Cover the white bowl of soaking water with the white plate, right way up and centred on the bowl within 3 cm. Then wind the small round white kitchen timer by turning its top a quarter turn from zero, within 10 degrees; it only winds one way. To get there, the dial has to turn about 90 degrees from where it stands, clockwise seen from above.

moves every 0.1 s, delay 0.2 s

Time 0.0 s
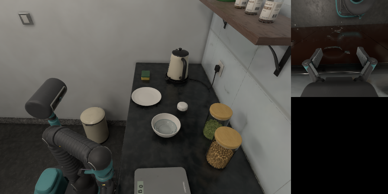C539 R460684328500600500503500600096e387663380

hold
R500497500
R500491500e500491500
R500483500e500482500
R500476500e500477500
R500473500e501478499
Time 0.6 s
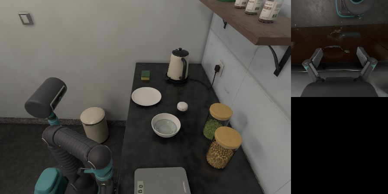C539 R460682328500600500503500600096e387662380

R500475500e501478499
R500478500e500478500
R500479500e500478500
R500478500e500478500
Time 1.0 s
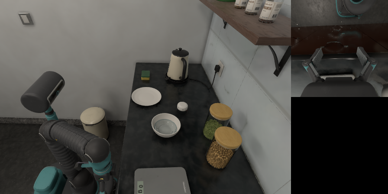C539 R460670328500600500503500600096e388650380

R500481500e499478501
R500489500e498482502
hold
hold
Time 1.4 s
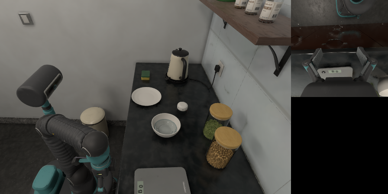C539 R460663328500600500503500600096e388643380

hold
hold
hold
R501495508499497499497
R503490519497494497489
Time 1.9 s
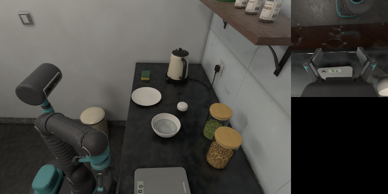C539 R460663328500600500503500600096e387641380

R505483533495490495500
R506478543493486493483
R507475550492484492500
R507474552492484492490
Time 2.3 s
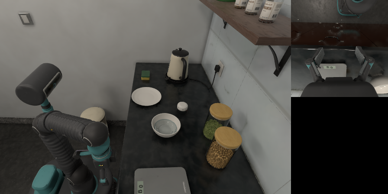C539 R462658338505600495493505600083e380642381

R508475551493484492500
R507474550493484492490
R508475550493484492500
R508475550493484492491
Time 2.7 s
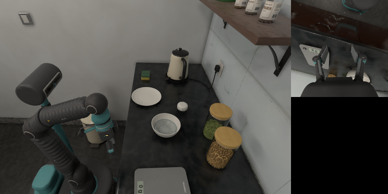C539 R465647359518597485472519594067e373643373

R508476551493483493500
R508478551493483493493
R509485552493483492500
R509495552493484492494
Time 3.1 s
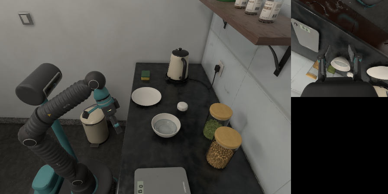C539 R468637380532593480454533582051e379642365

R508505554492483492500
R509513554492483492494
R509517555492483492500
R509518554492483492494
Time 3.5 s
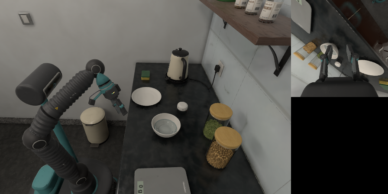C539 R471636401547586479441548565040e385642361

R508518555492482492500
R508518555492482492494
R508517555492483492500
R509517554493483492495
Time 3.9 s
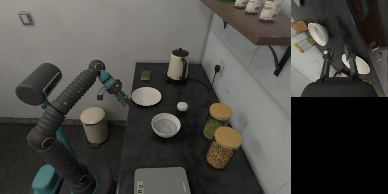C539 R475642421559578481435560546031e390641362

R509517553493483493500
R509517550493484493500
R511516545494487494500
R513514538496490495500
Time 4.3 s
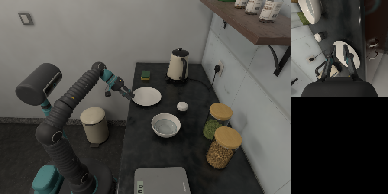C539 R479650445572569490434572520021e397640370

R514513533497493496500
R514512530497494497500
R511510525498494498500
R508507518498496498500
